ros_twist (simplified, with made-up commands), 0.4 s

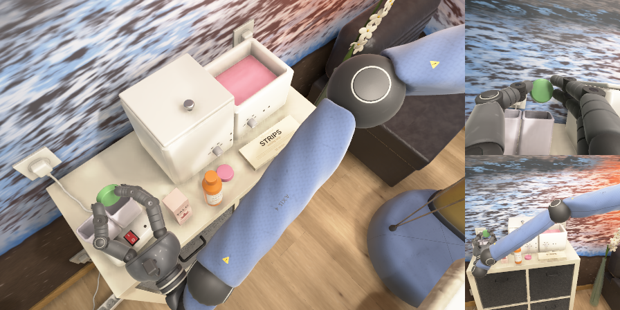R 944 -734 198, -1 -94 33, -100 4 9, 34, tips 0 -29 177, 15 24 177, -15 31 179. Camera 901 -437 802, -31 -33 -89, -75 66 2

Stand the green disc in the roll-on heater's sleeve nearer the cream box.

twist: {linear: {x: -0.001, y: -0.007, z: -0.004}, angular: {x: -0.04, y: -0.03, z: -0.02}}
gripper: {position: 0.020}
thumb: {thumb_x: 0.000, thumb_y: -0.007, thumb_z: 0.002}
index: {index_x: 0.000, index_y: 0.000, index_z: 0.000}
middle: {middle_x: 0.000, middle_y: 0.000, middle_z: 0.000}
